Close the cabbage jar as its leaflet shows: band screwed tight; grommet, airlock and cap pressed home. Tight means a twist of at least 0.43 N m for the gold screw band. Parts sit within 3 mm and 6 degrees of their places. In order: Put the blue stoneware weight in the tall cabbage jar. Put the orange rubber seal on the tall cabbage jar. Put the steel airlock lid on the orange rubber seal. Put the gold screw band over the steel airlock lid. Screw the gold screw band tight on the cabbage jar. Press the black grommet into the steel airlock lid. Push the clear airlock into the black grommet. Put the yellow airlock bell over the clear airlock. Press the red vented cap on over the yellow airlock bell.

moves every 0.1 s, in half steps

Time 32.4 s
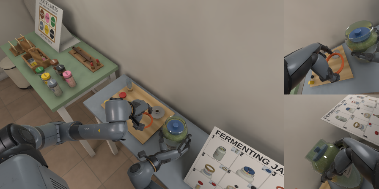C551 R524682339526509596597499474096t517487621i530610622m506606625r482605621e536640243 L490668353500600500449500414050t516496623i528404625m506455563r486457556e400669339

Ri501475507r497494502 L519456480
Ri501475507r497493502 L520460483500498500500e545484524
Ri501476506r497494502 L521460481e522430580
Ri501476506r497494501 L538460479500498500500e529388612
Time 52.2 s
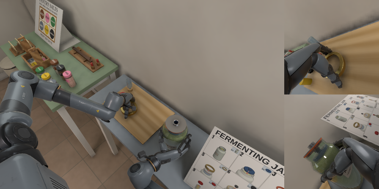C551 R524682339526508596597500474096t517486621i529610622m506606625r482605621e536640243 L470707397500600500477500403096t517513621i529394624m506393624r487460567e382621365

Ri504475506m501484501r493492502
Ri504475506m501484501r493492502
Ri504475506m501484501r493493501
Ri504475506m501484501r493493501 Lt500493502i500503501m500504500
Ri504475506m501484501r493493502 Lt500492502i499508501m500509500
Ri504475506m501484501r493492502 L499500502i499511501m500512500
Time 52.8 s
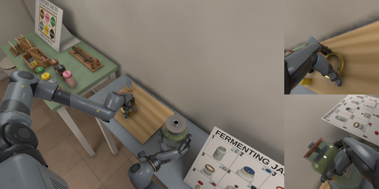C551 R524682339526508596597499474096t517486621i529610622m506606625r482605621e536640243 L470707396500600500477500403093t517509622i529399625m506399624r487460567e381621365

Ri504475506m501484501r493492502 Lt500495502i500502501m500501501
Ri504475506m501484501r493493501 Lt500491503i500500501m500499501r500499498
Ri504475506m501484501r493493501 Lt500488504i500503501m500502501r500500497
Ri504475506m501484501r493493502 Li500507501m500505500r500500497
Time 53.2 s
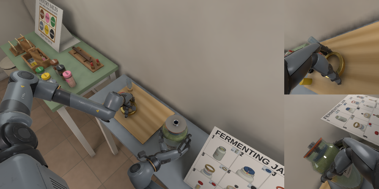C551 R524682339526508596597499474096t517486621i529610622m506606625r482605621e536640243 L470707397500600500477500403091t516506624i529398625m506398625r487460565e381621365

Ri504475506m501484501r493492502 Li500507501m500506500r500500497
Ri504475506m501484501r493492502 Lt501491501i500507501m500506500
Ri504475506m501484501r493493501 Lt501489502m500506501r500499498
Ri504475506m501484501r493493501 Lt501488502i500507502m500507501
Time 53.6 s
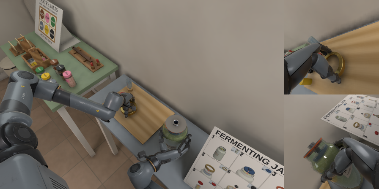C551 R524682339526509596597499474096t517486621i529610622m506606625r482605621e536640243 L470707397500600500477500403088t517504624i528400625m506399625r487459561e381621365

Ri504475506m501484501r493493502 L500498500t500487502i500508502m500508501r500499498
Ri504475506m501484501r493492502 L500490500t500486502i500509502m500509500
Ri504475506m501484501r493492502 L500478500t500484502i500510501
Ri504475506m501484501r493493501 L504464498
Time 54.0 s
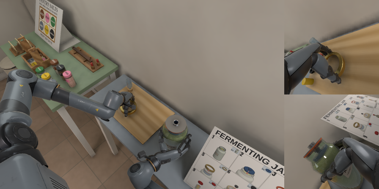C551 R524682339526509596597499474096t517486621i529610622m506606625r482605621e536640243 L470704397500600500477500403087t516504624i528401625m506400625r487458560e381620365

Ri504475506m501484501r493493501 L509450492500496500500t501482502m500509500r500500499
Ri504475506m501484501r493493502 L526432478500488500500t501481502i500510502m500510500
Ri504475506m501484501r493492502 L543420460499480502500t501480502i500511502m500511500r500499498
Ri504475506m501484501r493492502 L553416448499474502500
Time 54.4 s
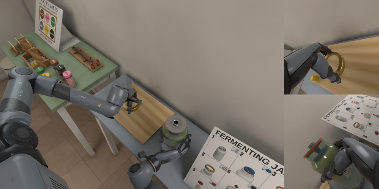C551 R524682339526508596597499474096t517486621i529610622m506606625r482605621e536640243 L477689390500600500488500401086t516503624i528401625m506400625r487458558e383618366

Ri504475506m501484501r493493502 L560414443499472502500t502478502i499512502m500512500e566516518
Ri504475506m501484501r493493501 L563414440500472500500e581516518
Ri504475506m501484501r492493501 L563414440502472501500
Ri504475506m501484501r492493501 L564414439500470503500e605508511
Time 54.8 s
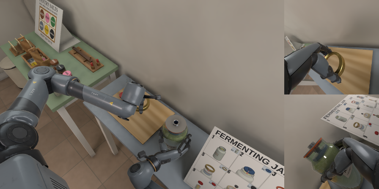C551 R524682339526509596597499474096t517486621i529610622m506606625r482605621e536640243 L490670378501600500510500400086t516503624i528401625m506400625r486457558e399621370

Ri504475506m501484501r493492502 L564416439499470502500e612472509
Ri504475506m501484501r493492502 L563426440499470502500e610436505
Ri504475506m501484501r493492502 L558432442500468503500t501477502i500513502m500513500r500500499e609402497
Ri504475506m501484501r493492502e501498498 L563438440502472501500e605388483
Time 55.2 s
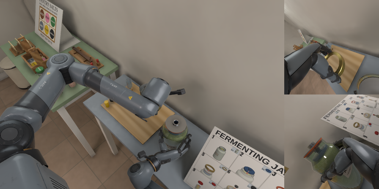C551 R524682339526508596597499474096t517486621i529610622m506606625r482605621e536640243 L503655365500600500533500405086t516503624i528401625m506400625r486457557e423609371

Ri504475506m501484501r493492502 L569440432500476500500e605398467
Ri504475506m501484501r492492502 L575456425500478500500e606422453
Ri504475506m501484501r492493502 L578476424500476500500e605444442
Ri504475506m501484501r492493501 L568504434500478500500e591462440
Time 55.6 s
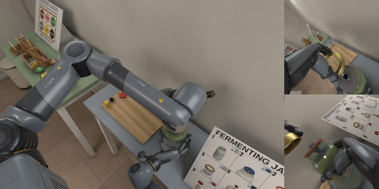C551 R524682339526508596597499474096t517486621i529610622m506606625r482605621e536640243 L518647350500600500547500412086t516503624i528401625m506400625r486457557e446591361

Ri504475506m501484501r492493501 L551526448500484500500e567472447
Ri504475506m501484501r492493501 L528536469500492500500e542480462
Ri504475506m501484501r492492502 L512536489e519486480
Ri504475506m501484501r492492502 L503524500e506492492
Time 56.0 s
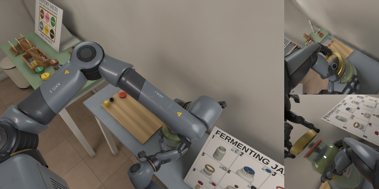C551 R524682339526508596597499474096t517486621i529610622m506606625r482605621e536640243 L525654343499600500554501416086t516503624i528401625m506400625r486457557e457587352

Ri504475506m501484501r492492502 L499510502498500499500e497496500
Ri504475507m501484501r492492502
Ri504475507m501484501r492492502
Ri504475506m501484501r492492502
Ri504476506m501484501r492492502
Ri504475506m501484501r492493502 L498500499
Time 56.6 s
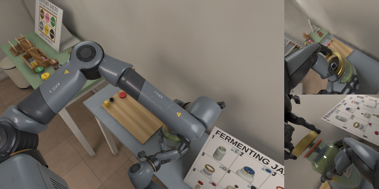C551 R524682339526509596597499474096t517486621i529610622m506606625r482605621e536640243 L525655343500600499554500416086t516503624i528401625m506400625r486457557e457586352

Ri504475506m501484501r492493501 L501502496502500501500e505494494
Ri504475506m501484501r492493501 L502504494500500503500e509490489
Ri504475506m501484501r492493501 L501506496e506488489
Ri504475506m501484501r492492502 L500508500e505490491
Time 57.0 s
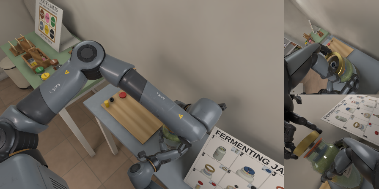C551 R524682339526508596597500474096t517486621i529610622m506606625r482605621e536640243 L525656342498600500554501416086t516503624i528401625m506400625r486457557e459585351

Ri504475506m501484501r492492502 L499510502e504490493
Ri504475506m501484501r492492502 L499510502t501478502i500513502m499513500e504488493
Ri504475506m501484501r492492502 L500508500e504490493
Ri504475506m501484501r492492502 L500508500e504490493
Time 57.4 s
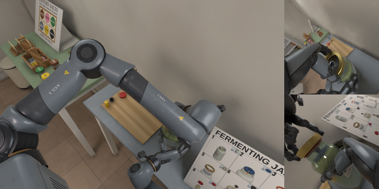C551 R524682339526508596597499474096t517486621i529610622m506606625r482605621e536640243 L525658342498600500554501416086t516503624i528401625m506400625r486457557e459582349

Ri504475506m501484501r492492502 L500510500e505490491
Ri504475506m501484501r492493501 L499508502e508492491
Ri504475507m501484501r492493501 L500510500e504492493
Ri504475507m501484501r492492502 L500508500i500513502m499513501e504492493
